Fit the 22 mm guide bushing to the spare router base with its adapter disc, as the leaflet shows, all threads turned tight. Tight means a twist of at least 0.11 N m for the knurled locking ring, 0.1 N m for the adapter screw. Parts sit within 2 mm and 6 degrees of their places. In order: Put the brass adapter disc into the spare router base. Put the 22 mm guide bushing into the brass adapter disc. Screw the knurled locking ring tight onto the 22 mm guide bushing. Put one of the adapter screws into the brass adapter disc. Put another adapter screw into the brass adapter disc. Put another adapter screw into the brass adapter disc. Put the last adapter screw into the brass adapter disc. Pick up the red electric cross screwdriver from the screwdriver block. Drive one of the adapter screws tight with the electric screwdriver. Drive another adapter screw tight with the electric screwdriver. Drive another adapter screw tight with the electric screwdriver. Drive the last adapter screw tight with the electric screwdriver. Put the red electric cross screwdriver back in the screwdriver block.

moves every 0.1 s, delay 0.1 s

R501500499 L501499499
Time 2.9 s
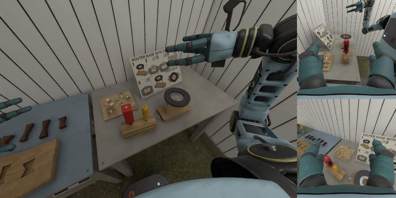C547 R522532331420529552556505583111t519434631i519566631m481566631r481434631e592587297 L407559284589507545545496411112t519566631i519434631m481434631r481566631e383582192 E483547

R501497499 L501497499
R501491499e500492500 L501491499e500492500
R501483499e500483500 L501483499e500483500
R501473499e500474501 L501473499e499475500
R501467498e501468502 L501467499e499471501
R501466498e501466502 L501466499e499469501
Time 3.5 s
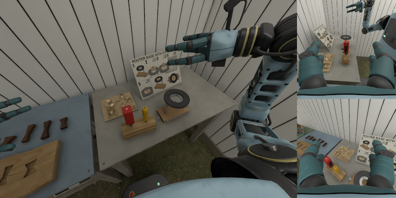C547 R522531331420529552556505583111t519434631i519566631m481566631r481434631e592585297 L407559284589507545545496411112t519566631i519434631m481434631r481566631e383581193 E483547

R501467499e501467501 L501467499e499469501
R501469499e500470500 L501469499e499470500
R501470499e500471500 L501470499e500470500
R501471499e500471500 L501470499e500470500
R501472499e500473499 L500472499e500471500
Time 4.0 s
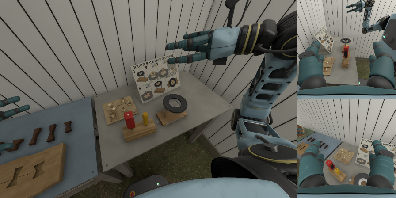C547 R522530331420529552556505583111t519434631i519566631m481566631r481434631e593584298 L407558284589507545545496411112t519566631i519434631m481434631r481566631e382581193 E483547

R501477499e498478497 L500476498e501473499
R501484499e498486497 Le501480499
L501492499
hold
R500499499
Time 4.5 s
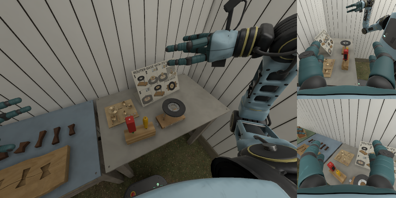C547 R522532332420529552556505583111t519434631i519566631m481566631r481434631e592587297 L407559284589507545545496411112t519566631i519434631m481434631r481566631e383582192 E483547

hold
hold
hold
B501499500
B503493502
B508483504
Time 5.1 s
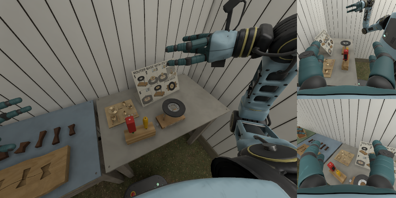C547 R522532331420529552556505583111t519434631i519566631m481566631r481434631e593587298 L407559284589507545545496411112t519566631i519434631m481434631r481566631e383582193 E483547

B513472507
B517462509
B521454512
B525447513
B528442515
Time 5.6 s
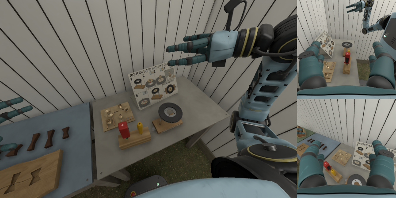C547 R523532332420529552556505583111t519434631i519566631m481566631r481434631e594587300 L408559285589507545545496411112t519566631i519434631m481434631r481566631e385582195 E483547

B529438515
B529437516
B529437516
L502499498 B529439516
B527442515
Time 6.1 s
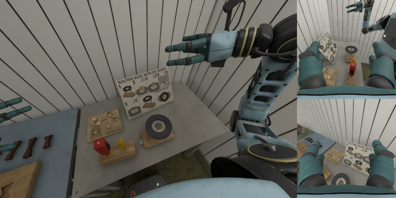C547 R522532332420529552556505583111t519434631i519566631m481566631r481434631e594587300 L407559284589507545545496411112t519566631i519434631m481434631r481566631e385582194 E483547

B525447513
B521454511
B517463509
B513472507
B509482505
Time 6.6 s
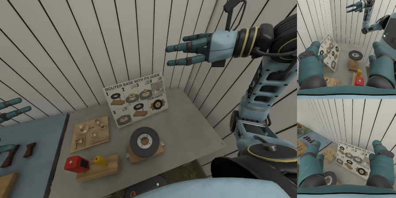C547 R522532331420529552556506583111t519434631i519566631m481566631r481434631e592587297 L407559284589507545545496411112t519566631i519434631m481434631r481566631e383582192 E483547

hold
hold
hold
hold
hold
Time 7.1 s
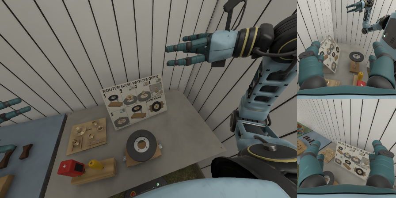C547 R522531331420529552556505583111t519434631i519566631m481566631r481434631e593587297 L407559284589507545545496411112t519566631i519434631m481434631r481566631e383582193 E483547

hold
hold
hold
hold
E502501
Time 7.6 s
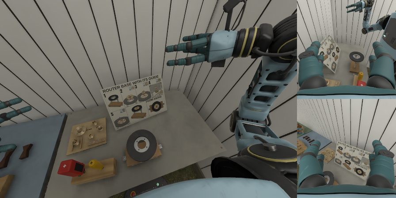C547 R522532331420529552556505583111t519434631i519566631m481566631r481434631e592587297 L407559284589507545545496411112t519566631i519434631m481434631r481566631e383582192 E483547

E519507
E547517
E577527
E595533
E590531
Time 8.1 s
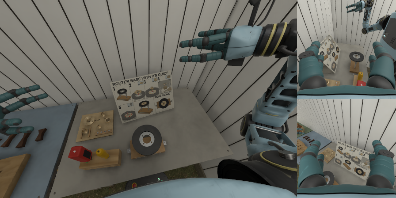C551 R541530326432529567571505570111t519434631i519566631m481566631r481434631e603586278 L419558301596507527527496404112t519566631i519434631m481434631r481566631e377581216 E494551

E565523
hold
hold
hold
hold
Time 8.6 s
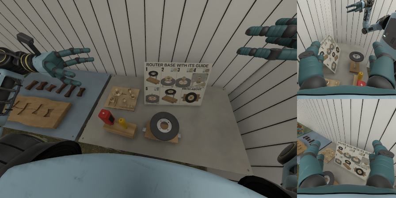C557 R565529311452529583587505548111t519434631i519566631m481566631r481434631e612584249 L441556321600507499500496400112t519566631i519434631m481434631r481566631e378579251 E510557

hold
hold
R499510495499493498500 L499508504499497504500
R497521491499487496500 L497517510498493509500
R494536486498481495500 L495529518497490513500
R492546483498479494500 L493538524497488514500
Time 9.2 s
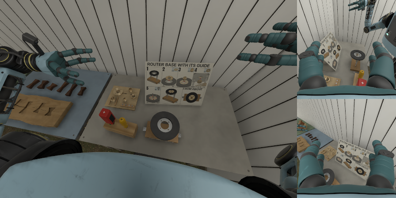C557 R564534309445532578582503557111t519434631i519566631m481566631r481434631e609589248 L441560324599514504505495400112t519566631i519434631m481434631r481566631e378579251 E510557

R490555479497479494500 L492546529496488514500e495489502
R488561477497479493500 L491551533496488515500
R487564475497478493500 L491554534496488515500
R487566475497478493500e472531456 L490555535497488515500
R487566476497478493500e476523451 L491556534497488515500
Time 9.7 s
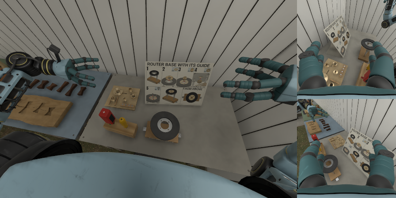C557 R559557301429539558563499578111t519434631i519566631m481566631r481434631e597605237 L437580338593532518521492403112t519566631i519434631m481434631r481566631e376574253 E510557

R487567476497478493500e485512445 L493557533497488515500
R487567479497478493500e487507450 L496559529497487516500
R486568482497478494500e490503458 L498562525496487516500
R486569487497478494500e500496465 L502564520496487516500
R485568491497478493500e505493476 L505565515496488515500e499483518
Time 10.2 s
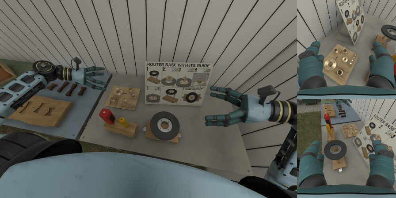C557 R554584293418547534537498593111t519434631i519566631m481566631r481434631e591609218 L436604350581551529538493408112t519566631i519434631m481434631r481566631e374567259 E510557

R487564495497478493500 L507560510497488515500e501490517
R488556497497478493500 L508553506497488515500e502494515
R491545499497478493500 L507542503497488516500e502495513
R493533499498480493500e518491520 L506531502497488515500
R496521500499485495500e516491516 L504518501498491511500
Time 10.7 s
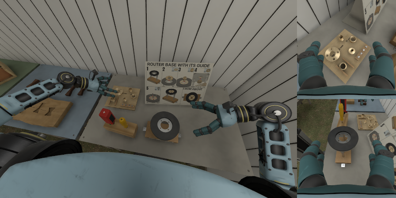C557 R549605292417555507508499600111t519434631i519566631m481566631r481434631e595606218 L438625353564567538553498415112t519566631i519434631m481434631r481566631e375564265 E510557

hold
hold
hold
hold
hold
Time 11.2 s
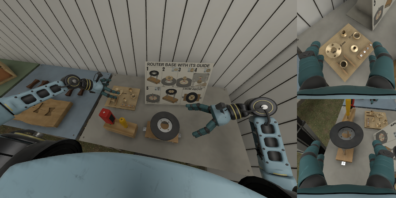C557 R548608292418557500500500600111t519434631i519566631m481566631r481434631e597605220 L438627353558571540557500418112t519566631i519434631m481434631r481566631e375564266 E510557

hold
hold
L501499498
R500499498
hold
L500498498
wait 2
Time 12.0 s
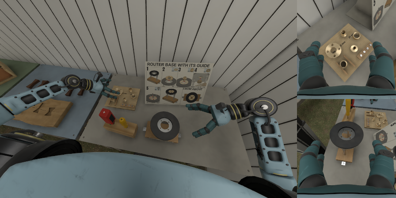C557 R548608292418557501501500600111t519434631i519566631m481566631r481434631e597605220 L438627353558571540557500418112t519566631i519434631m481434631r481566631e375563266 E510557

hold
L501492499495496505500t500494500i500506500m500506500r500494500
L502486501489493509500t500488500i500512500m500512500r500488500
L500488510485489514500t500488500i500512500m500512500r500488500
L499498521483487516500t500489500i500511500m500511500r500489500
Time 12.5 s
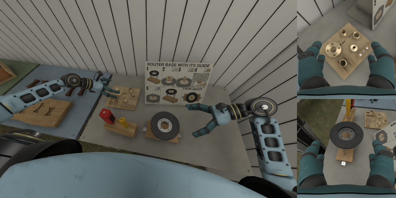C557 R548608292418557501501500600111t519434631i519566631m481566631r481434631e598605220 L439625353553576537560498420100t519558631i519441631m481441631r481559631e376564267 E510557

L497512530483486517500t500489500i500511500m500511500r500489500
L499523535483487517500t500489500i500511500m500511500r500489500
L500531535483487517500t500489500i500511500m500511500r500489500
L501535533483487517500t500496500i500511500m500511500r500490500
L502535525483487517500t500496500i500504500m500504500r500496500
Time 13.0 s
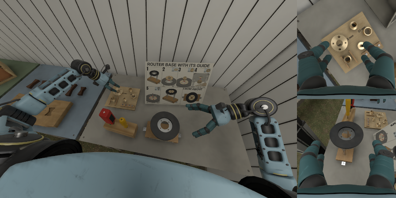C557 R548608292418557501501500600111t519434631i519566631m481566631r481434631e597605220 L437632365529592525574495432068t519541631i519457631m481457631r481543631e390582283 E510557

L502533518483488517500t500496500i500504500m500504500r500496500
L502528510483488517500t500494499i500508499m500508499r500492499
L502523504483489517500t500478495i500532492m500532492r500467492
L502515501488491513500t500492499i500512498m500512498r500488498
Lt500505501i500493501m500493501r500507501
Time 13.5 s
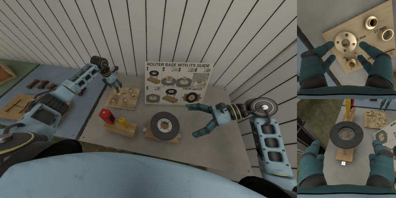C557 R548608291418557501501500600111t519434631i519566631m481566631r481434631e597605220 L437644370505600505584498446034t519527629i519476629m481476629r481523629e407585297 E510557

Li500483503m500483503r500517503
hold
hold
hold
hold
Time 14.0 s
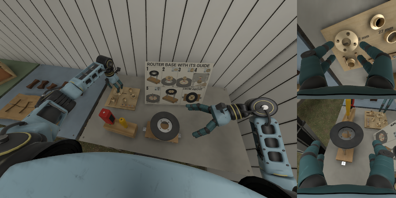C557 R548608291418557501501500600111t519434631i519566631m481566631r481434631e597605220 L437645370500600501586500449057t519537631i519464631m481464631r481536631e409585298 E510557

Le497493503
Le493484506
Le490477508
Le490473509
Le492472509
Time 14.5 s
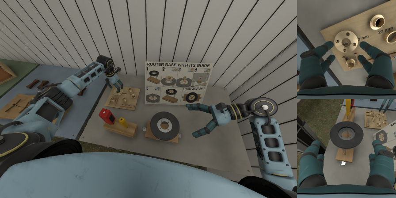C557 R548608291418557501501500600111t519434631i519566631m481566631r481434631e597605220 L437645370500600502586501449058t519537631i519463631m481463631r481537631e406579300 E510557

Le494472509
Le496472509
Le498475508
hold
hold
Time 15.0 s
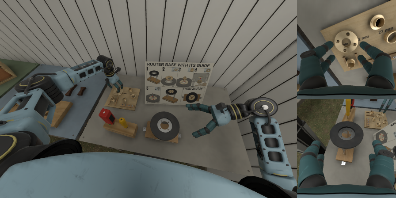C557 R548608291418557501501500600111t519434631i519566631m481566631r481434631e597605220 L437645370500600502586501449058t519537631i519463631m481463631r481537631e404569303 E510557

hold
hold
hold
L500509499499500500500
L500519500498500500500
L500526500
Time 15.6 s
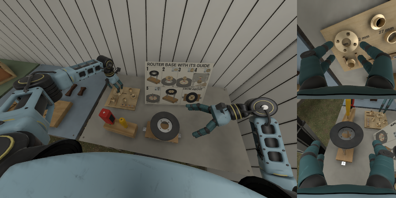C557 R548608291418557501501500600111t519434631i519566631m481566631r481434631e597605220 L437647371501600500586500449058t519537631i519463631m481463631r481537631e405569304 E510557

L501526501498500501500
L501522500
L500517499
L500510499
hold
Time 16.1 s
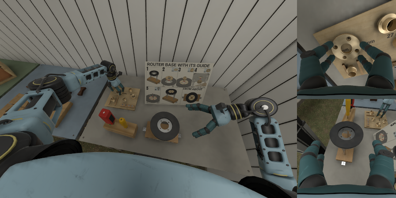C557 R548608291418557501501500600111t519434631i519566631m481566631r481434631e597605220 L437656371500600498586499449058t519537631i519463631m481463631r481537631e410573305 E510557

hold
hold
hold
Lt500490500i500510500m500510500r500490500
Lt500495499i500508499m500508499r500492499
Lt500490498i500516497m500516497r500484497
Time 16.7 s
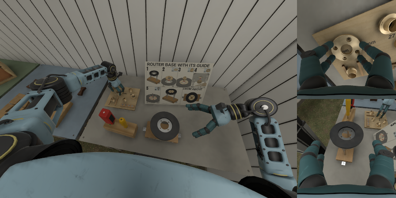C557 R548608291418557501501500600111t519434631i519566631m481566631r481434631e597605220 L437656371500600499586500449049t519532631i519467631m481468631r481532631e410573305 E510557

Lt500486497i500522495m500521495r500479495
hold
L499498499
L499494499
L499489499r500479495
L500481499m500521495
L500475499
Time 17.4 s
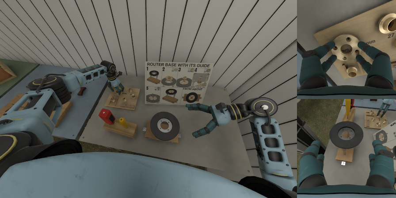C557 R548608291418557501501500600111t519434631i519566631m481566631r481434631e597605219 L437654371500600499586500449049t519532631i519467631m481468631r481532631e409572305 E510557

L500474499
hold
hold
L500496499
hold
